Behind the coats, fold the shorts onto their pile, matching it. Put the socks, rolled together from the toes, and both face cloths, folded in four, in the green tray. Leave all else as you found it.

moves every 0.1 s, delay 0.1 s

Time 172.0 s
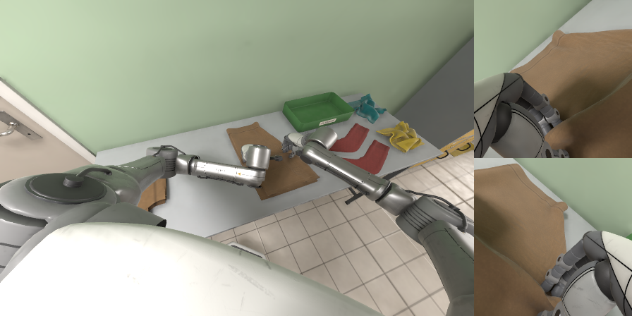C554 R564660376499600503458497591022t514524635i525561636m507562636r489561632e620602276 L517660360500600502522502402021t515472635i525434636m507435635r489436632e434617329 E520554

Rt502510499i500493499m500493499r500494500 Lt501493500i499507500m500505500r500505500
Rt501504499i500494499m500493499r500494499 Lt501492500i499507500m500506500r500505500
Ri499494499m499493499 Li500508499m500506499r500505500
Rt502516497i498494498m499495498 Lt501496499i500503498m500507499r500506500
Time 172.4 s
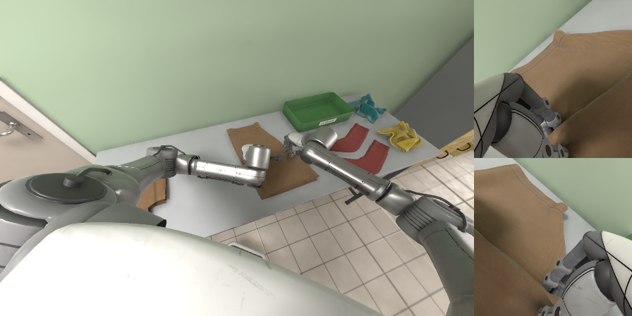C554 R564660376499600503458497591012t515527635i526555636m507556636r489553632e620602276 L517660360500600502522502402011t515468636i525440637m507440636r489444632e434616329 E520554

R501503499t503528492i496489494m499493495 L500503499m500507499
Rt505539486i495483492m499490494 L500502499i499501499m500506499
Rt504536486m499489494 Lt502482496i498509498m499503498
Rt504534486 Lt504470490i497516495m499505496
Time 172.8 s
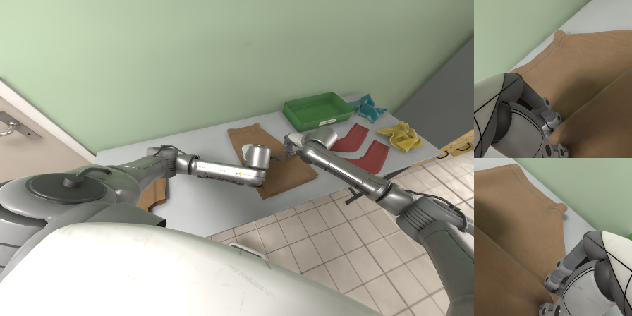C554 R564660376499600503458497591006t516532634i525554635m506556636r489552631e620602276 L517660360500600502522502402008t515468635i525442636m507445636r489448632e434616329 E520554

Rt504535487i494482492m500488494 Lt505461484i496520491m499508494
Rt504535486m500487494 Lt505463484i495519491m499510495
Rt504536486i493481491m499486494 Lt504464484i496519491
Rt505537485 Lt504464484
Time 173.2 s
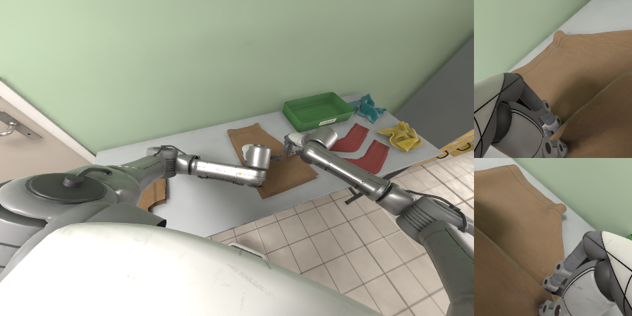C554 R564660376499600503458496591006t516532634i526552635m507556637r489553632e620602276 L517660360500600502522502402003t516464635i525444636m507444635r489447632e434617329 E520554

Rt505537485m499486493 Lt505464484i495520491
Rt505537485 Lt505464484
Rt505537485 Lt505464484
Rt505538485 Lt505463484m499511495
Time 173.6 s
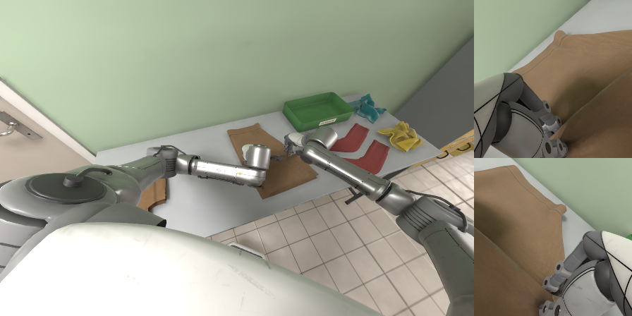C554 R564660376499600503458496591005t515532634i526552635m502554636r489551631e620602276 L517660360500600502522502402003t516464635i525445636m506444636r489447632e434617329 E520554

R501502498t505538485 L499501500t505463484
R501498498t505538485 L498497500t505463484
R500492499499500499500t505538485 L498491500t505463484
R500485499t505538485 L499484500t505463484i495521491
R500477499498500499500t505538485 L499477500499500500500t505463484m500512494
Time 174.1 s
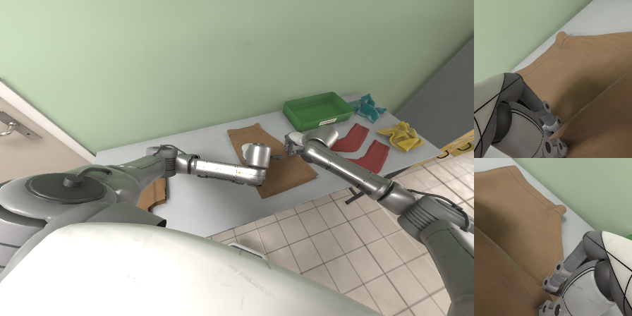C555 R564657375499600502458498591005t515532635i526552635m502554636r489551631e620600275 L517657359500600502522502402002t516463635i525445636m506444636r489447632e434616329 E520554

R500471499t505538485 L500471499t505463484
R500466499498500499500t505538485 L499467499t505461483m499513494e504489511
R500466499498501500500t505538485 L499466500t505461483e504486513
R500466499499501500500t505538485 L499466501499501500500t505461483i494520491e502473522
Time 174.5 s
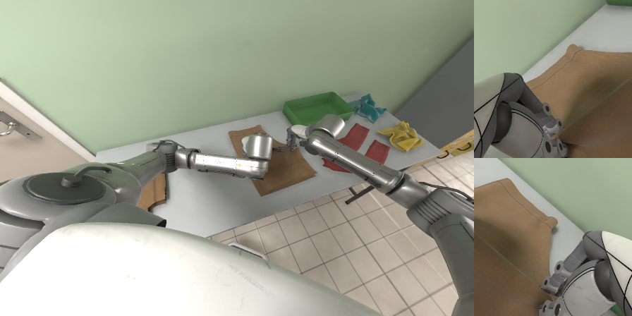C554 R564646375500600500458500591005t515532635i526552635m502554636r489551631e623595278 L516646359500600501522501402002t516464635i526447635m510445636r489447633e435613332 E520554

R500466499500501500500t505538484 L499467501t505460483e499459531
R500467498500502500500t505538484 L499466501500502501500t505460483e498451533
R500467497500502500500t505538484 L499465500500502501500t505460483e499453528
R500468497500502500500t505538484 L499467500500502500500t505460482i495520490e499460521
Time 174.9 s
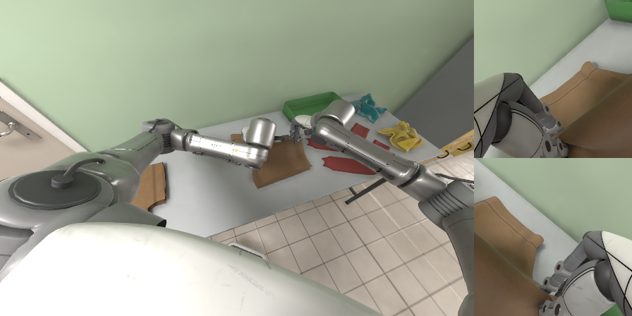C555 R564631374500600500461500592005t515532635i526552635m502554636r489551631e626587279 L516631360499600501519501402002t516464636i524446636m510445637r489447633e435594345 E520554

R500472497500502500500t505538484 L499472500499502500500t505461482e498468516
R500477498t505538484 L499477500499502500500t505461482e499475511
R500483498500501500500t505538484 L499482501t505461482e498481508
R500488498t505538484 L500488500500501500500t505461483e500488505
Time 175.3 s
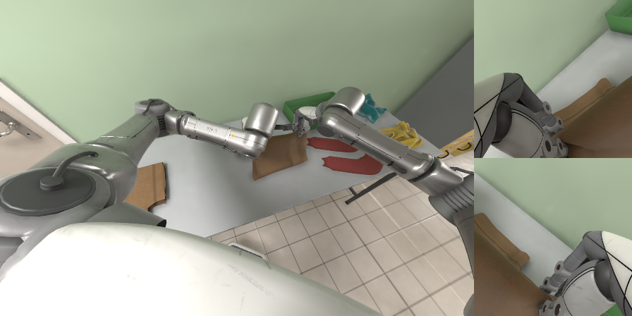C555 R564622374500600500463500593005t515532635i526552635m502554636r489551631e627583280 L516622361500600500517500401002t516463635i526446636m510444637r489447633e434585349 E520554

R500494498t505538484 Lt505461483
Rt505538484 Lt505461483
Rt505538484 L499499499t505461482
Rt505538484 Lt505461482
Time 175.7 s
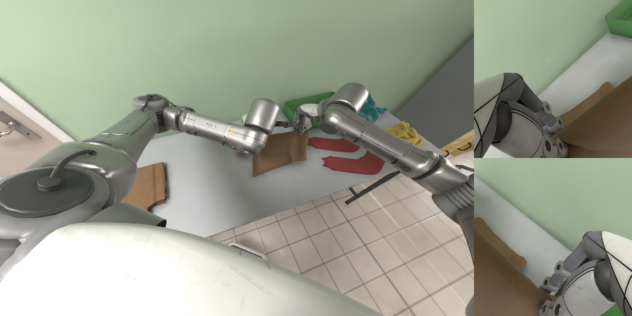C555 R564620374500600500463500593005t515532635i526552635m502554636r489551631e628582281 L516620361500600500517500401002t516464635i526446636m510444637r489447633e434582351 E520554

Rt505538484 Lt505461483
Rt505538484 Lt505461483
Rt505538484 Lt505461483
Rt505538484 Lt505461482
Rt505538484 Lt505461482
R500496498500501500500t505538484 L500495500500501500500t505461483e499494502
R500491498500503500500t505538484 L500491500500503500500t505461483e497487504
R501485497500505499500t505538484 L500486502500505500500t505461482e495476507
